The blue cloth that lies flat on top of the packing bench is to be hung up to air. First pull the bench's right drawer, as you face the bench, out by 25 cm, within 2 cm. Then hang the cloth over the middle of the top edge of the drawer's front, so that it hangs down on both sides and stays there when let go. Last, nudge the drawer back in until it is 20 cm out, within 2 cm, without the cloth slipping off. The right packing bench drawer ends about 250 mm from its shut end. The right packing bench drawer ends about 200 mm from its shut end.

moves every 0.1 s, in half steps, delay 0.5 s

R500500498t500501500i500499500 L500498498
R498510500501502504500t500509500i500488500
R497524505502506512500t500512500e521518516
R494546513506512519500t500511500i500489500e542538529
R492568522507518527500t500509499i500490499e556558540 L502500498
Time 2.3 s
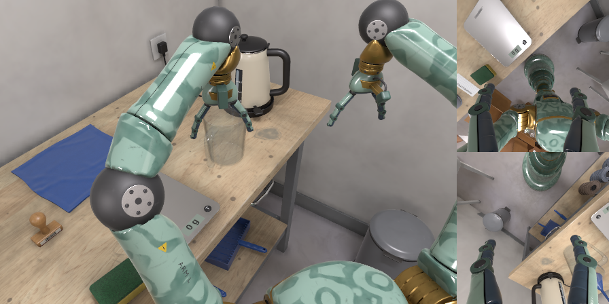C541 R551588376500600500402500483083t500451596i500549597e594576342 L490586366500600500599500517083t500550596i500451597e463575318

R488584525507522535500t500507500i500490500e564570537
R489592527508524541500t500506500i500496500e567578530
R487596527510526541500t500505500i500495500
R485598529510526541500t500499501
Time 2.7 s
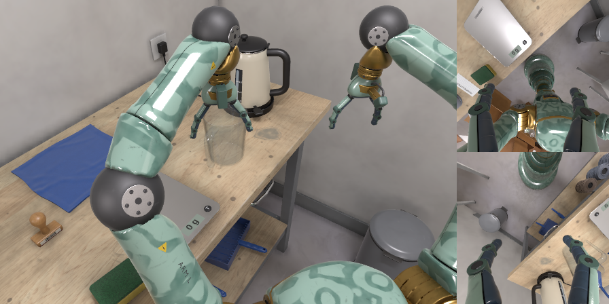C541 R550592377494600501401495486067t500460597i500539597e596578343 L490586366500600500599500517083t500550596i500451597e463575319

R485598529510526541500t500507500i500480496
R485600529510526541500t500501500i500499500
R485600529510524543500t500503499i500502500e536562495
R485598529510524543500e529556494
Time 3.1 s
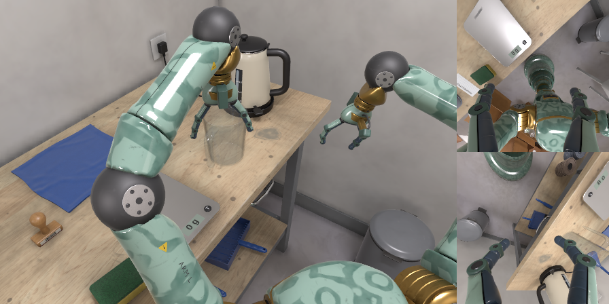C541 R548610383469595510405469501051t500468597i500530597e610592350 L490586366500600500599500517083t500550596i500451597e463575319

R485598529510526541500
R483598530510526541500
R483594528509524539500
R482586524509522537500
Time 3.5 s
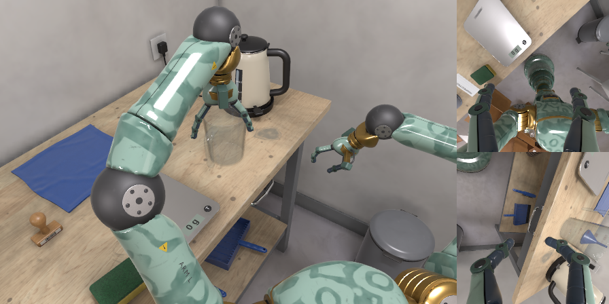C541 R544632390446581524420442515037t500472597i500521596e621607351 L490586366500600500599500517083t500550596i500451597e463575319

R480580522508518531500
R472574526506512521500
R466566527504508511500
R470548522
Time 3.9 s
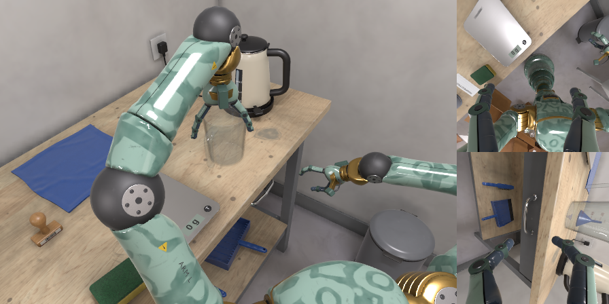C541 R541653398431560541445420523044t500472596i500527597e626619350 L490586366500600500599500517083t500550596i500451597e463574319

R476530515
R487514507
hold
hold
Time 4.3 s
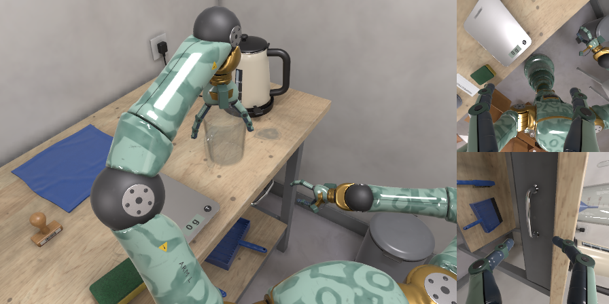C541 R536670403426544551464410525044t500472596i500527597e624634355 L490586366500600500599500517083t500550596i500451597e463574318

hold
hold
hold
R499496496
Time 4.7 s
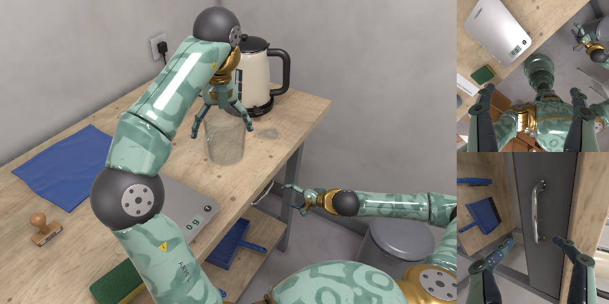C541 R532676406426543552465409525044t500472596i500527597e619641359 L490586366500600500599500517083t500550596i500451597e463574318

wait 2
R487504505t500502500i500498500
R472512513t500506500i500494500
R461516522t500511498i500484497
R458518524t500504500i500496500
R456520525500500502500t500504500i500495500
R456518525t500509498i500488497
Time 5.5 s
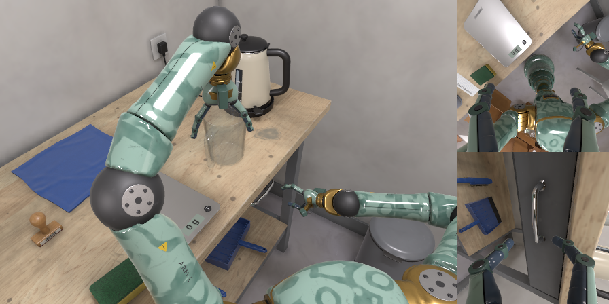C541 R532675406426543552465410525044t500472596i500527597e619641359 L490586366500600500599500517083t500550596i500451597e463574318

R463516519t500522491i500470484
R474510513t500504500i500494499
R487506507t500494503i500509504
Rt500491504i500512505
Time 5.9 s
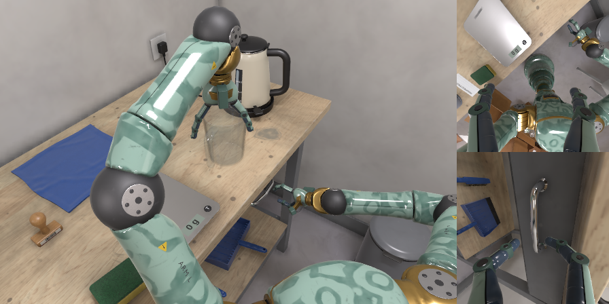C541 R524679411426543552465410525026t500480595i500517595e612645364 L490586366500600500599500517083t500550596i500451597e463574318

Ri500511503
Rt500498501i500504501
Ri500500499
Rt500501500i500498500
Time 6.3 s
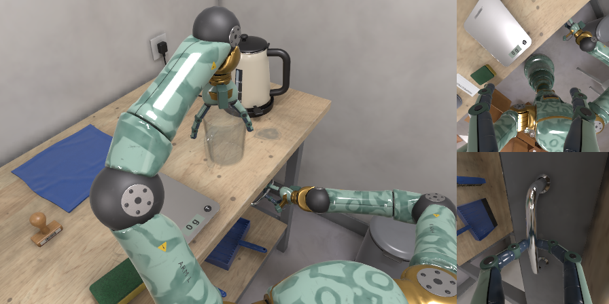C541 R517682415426542552466409524006t500490593i500507592e605648368 L490586366500600500599500517083t500550596i500451597e463574318

R500498498t500507500i500494500
Rt500507499
Rt500507499i500495500
Rt500506500i500494500
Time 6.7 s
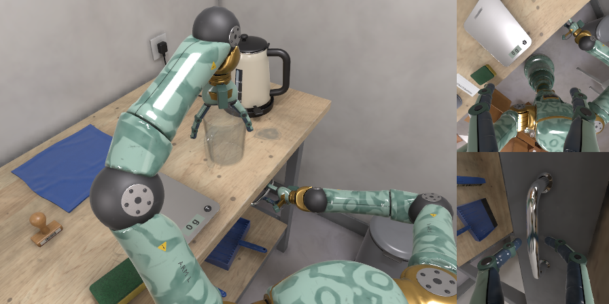C541 R516683416426542552466409524026t500482597i500518597e604649368 L490586367500600500599500517083t500550596i500451597e463574318

Rt500505500i500494500
Rt500505500i500494500
Rt500506500i500494500
Rt500505500i500494500
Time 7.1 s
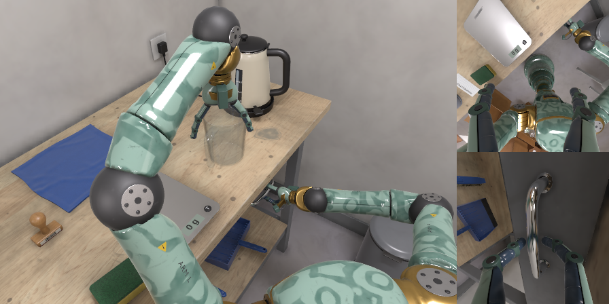C541 R516683416426542552466409524015t500488597i500514597e604649368 L490586366500600500599500517083t500550596i500451597e463574318

Rt500500499i500494500
Rt500509495i500488493
Rt500521485i500473477
Rt500530473i500466458
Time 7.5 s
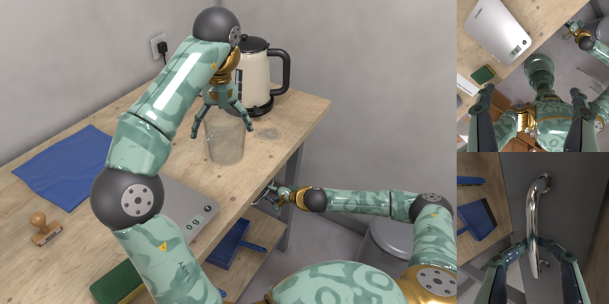C541 R516683416426542552466409524004t500493597i500508597e604649368 L490586366500600500599500517083t500550596i500451597e463574318

Rt500529471i500467457
R507496493t500528472
R516494487
R528494478i500467459
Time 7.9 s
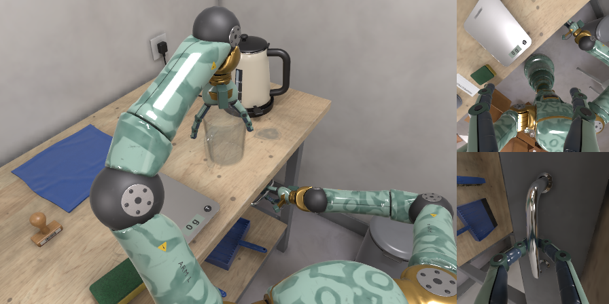C541 R516683416426542552466409524000t500495596i500503597e604649368 L490586366500600500599500517083t500550596i500451597e463574318

R543494468i500467458
R559492456t500526474i500468459
R568492451
R572492450502498500500
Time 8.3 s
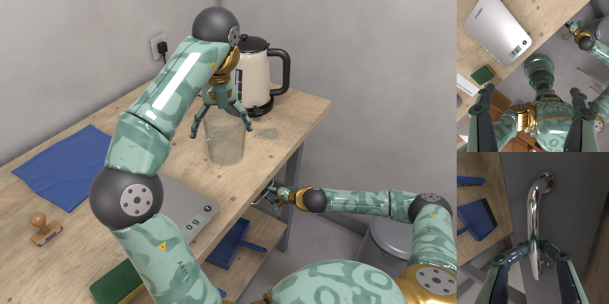C541 R516683416426542552466409525000t500497595i500502595e604649368 L490586367500600500599500517083t500550596i500451597e463574318

R572494448
R574494447
R574494447
R574494447t500528473
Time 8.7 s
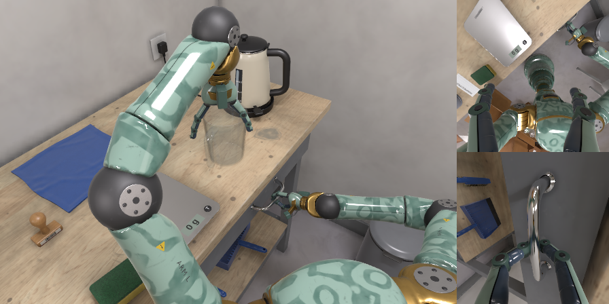C541 R525683410426542552466409525000t500499594i500500594e611649364 L490586366500600500599500517083t500550596i500451597e463574318

R574496447
R574496447t500529472
R572496448
R563496456
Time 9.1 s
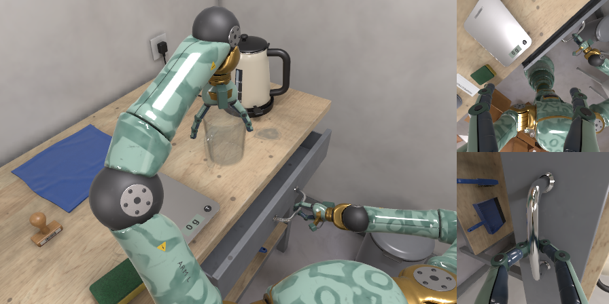C541 R539683399426542552465409524000t500497595i500500594e624647352 L490586366500600500599500517083t500550596i500451597e463574318

R547496467
R536496473
R532498476i500469460 Le503502504
R530498478
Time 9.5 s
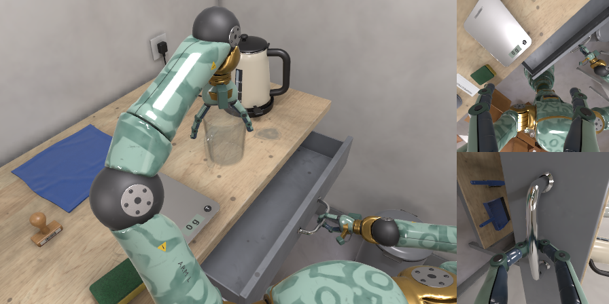C541 R552683390426542552465409524000t500496595i500500594e634642337 L490586366500600500599500517083t500550596i500451597e463574318

R521500484
Ri500471462
Rt500532471
hold
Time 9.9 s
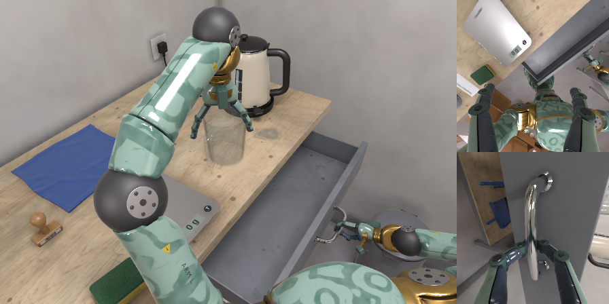C541 R562683384426542552465409524000t500495595i500499594e638636326 L490586367500600500598500517083t500550596i500451597e464575318

Rt500531473 Lt500499500i500501500
Rt500529477i500473469 L489504498502498502500t500490500i500512500
Rt500514491i500488489 L476510502504494501500t500488500
Rt500494500i500512502 L455520509507488503500t500488502i500517503
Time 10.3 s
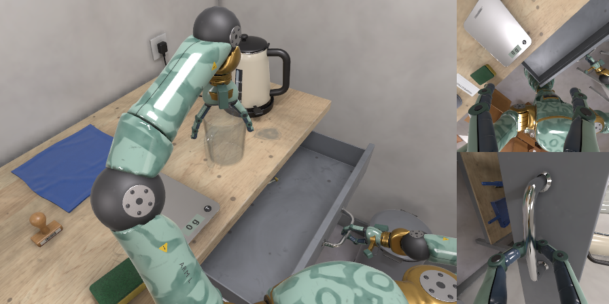C541 R566683381426542552465409524000t500494596i500497593e639635321 L490586366500600500599500517083t500550596i500451597e463574318

Rt500487501i500520503 L437530514509484506500t500500499i500502499e455524500
L422536517512480508500t500501499i500500499
R499498496 L412542521512478508500t500501499
L408544521512476508500t500497500i500502500e448540495
L408544521514476508500t500482500i500527497
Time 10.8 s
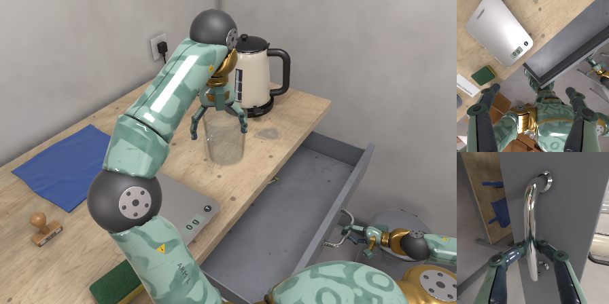C541 R566683381426542552465409524000t500494595i500499594e639635321 L488587367499600501598500519071t500542597i500460597e461575318

R509494492 L408544521514476510500t500499500i500499500
R523486483 L408544519514476510500i500495499e457542496
R539478482500502500500 L408544519514476510500i500486500e461544499
R556474494498506498500 L408544521514476508500e467540498
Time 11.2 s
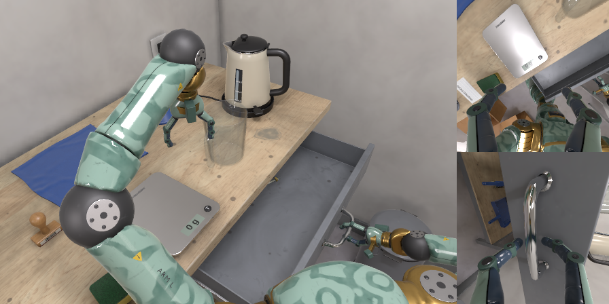C541 R566683381426542552465409524023t500482596i500516597e640635321 L472595371494599508594503533065t500539596i500463597e451581316

R561482523495512497500 L410544521514476508500e470542502
R554492559495518495500 L410544521514476510500
R548500581493522493500 L409544523514476510500
R547502587493522493500 L409544523514476510500
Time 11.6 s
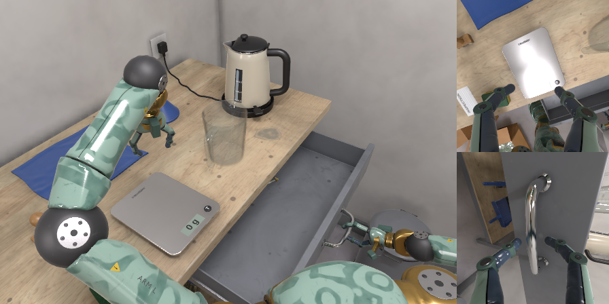C541 R568682379426542552465409524026t500481596i500518597e640634317 L453605376485598516587505550052t500534597i500470597e441590315

R547502587493522493500 L410544521514476508500e483536509
R545500587493522493500 L412544521514476508500
R542500584495522493500 L416548520512480508500
R543500579495522495500 L422552517507486507500
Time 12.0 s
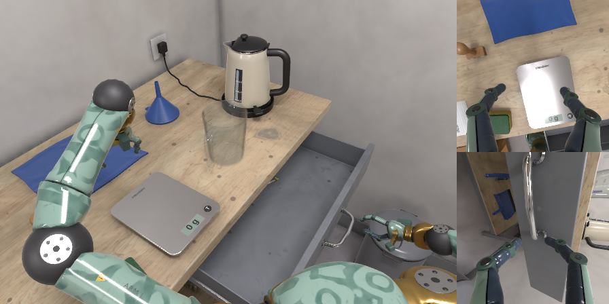C541 R580678385431545557465411529026t500481596i500518597e640629313 L433614381476595522576504565063t500537597i500463597e434598314

R541500566495520495500 L434556515505492503500
R532500549495514495500 L443558513502496502500
R518498529497508496500 L457550508
L471538506
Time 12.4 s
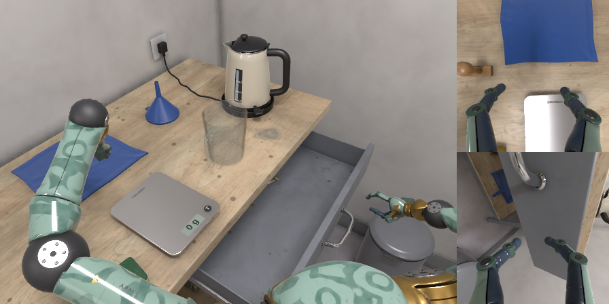C541 R590679404443552564466415540026t500481596i500518597e639629325 L414624387466591526563501578063t500538597i500463597e431606316

L484522503
L494508499
L500500498
hold
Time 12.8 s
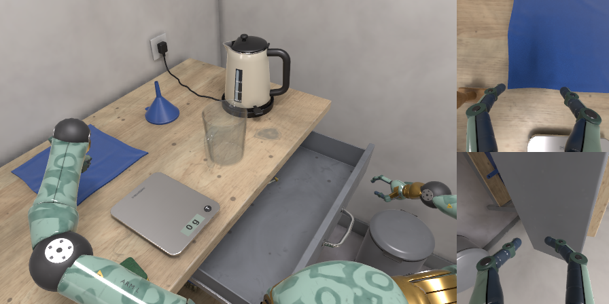C541 R598680418454557568469418548026t500481596i500518597e637639331 L399636391462588527557500582063t500538597i500463597e430611319

hold
hold
hold
L501496496
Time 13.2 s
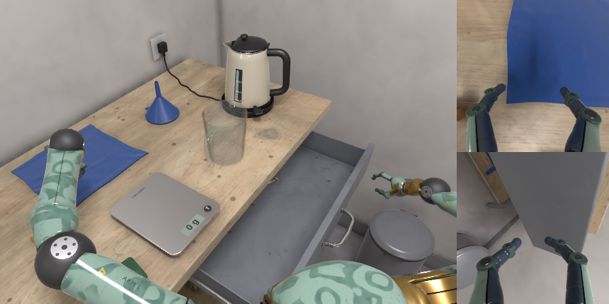C541 R599680420456558569469418548026t500481596i500518597e637640331 L394642392462588527557500582063t500538597i500463597e429613320

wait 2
L502500498
L502512500500498500500
L504528499500494500500
L504540501500492500500
L503542504502492500500
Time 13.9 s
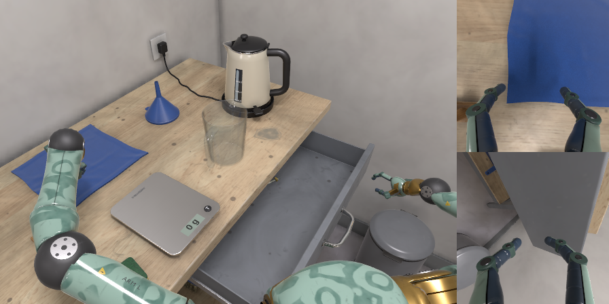C541 R599679420456558569469418548026t500481596i500518597e637640331 L394642392462588527557500582063t500538597i500463597e429613320

L502538502502494500500
L502530500
L502520498500498500500
L502514498
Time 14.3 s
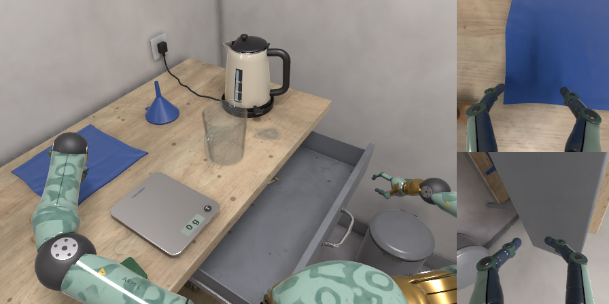C541 R599680420456558569469418548026t500481596i500518597e637640331 L395646392461588526555500584063t500538597i500463597e429614320

hold
L500506498
hold
hold
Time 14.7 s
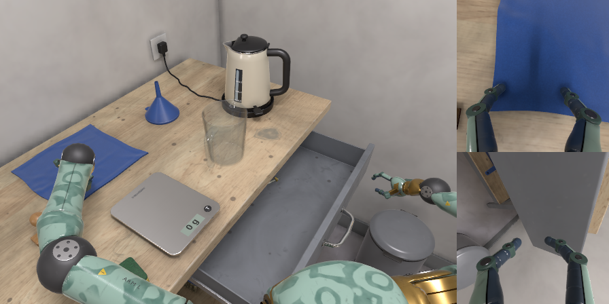C541 R599680420456558569469418548026t500481596i500518597e637640331 L395654393460588525552500585063t500538597i500463597e428617321

Lt500494500i500506500
hold
Lt500495500
Li500507501
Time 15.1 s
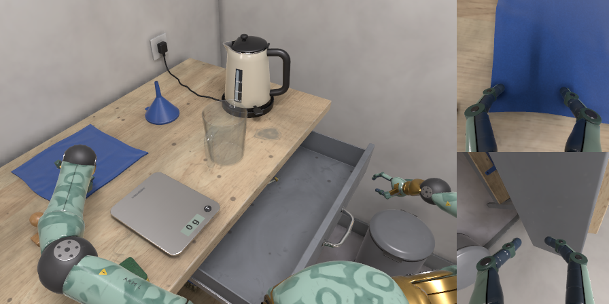C541 R599680420456558569469418548026t500481596i500518597e637640331 L395654393460588525552500586064t500537596i500462596e428617321

Li500507501
hold
Lt500502500
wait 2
Lt500493501i500512501
Lt500476497i500534493
Lt500462489i500550477
Lt500461483i500549468
Lt500468480i500534470
Li500526479
L499502496t500474483i500526480
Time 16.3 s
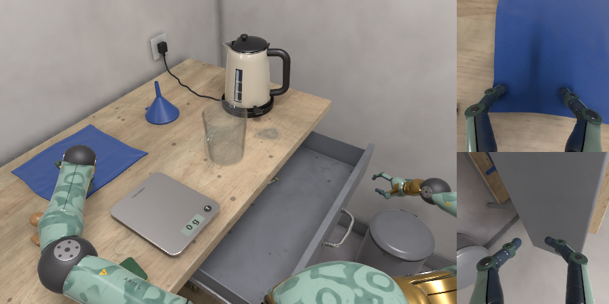C541 R599680420456558569469418548026t500481596i500518597e637640331 L395654393460588525552500586060t500536596i500465596e429618321

L499504496t500473482i500528477
Lt500473481i500528475
Lt500472480i500529474
Lt500472479i500530473
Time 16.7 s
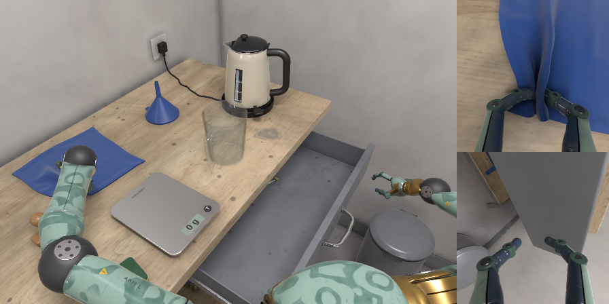C541 R599680420456558569469418548026t500481596i500518597e637640331 L395655393460588525552500586003t500512592i500498588e428618321

hold
Li500530472
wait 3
L498488500503506504500
L498474502505512505500
L499452506510518508500t500472478
L502434510512524512500i500530471
L505422513515528514500t500471477
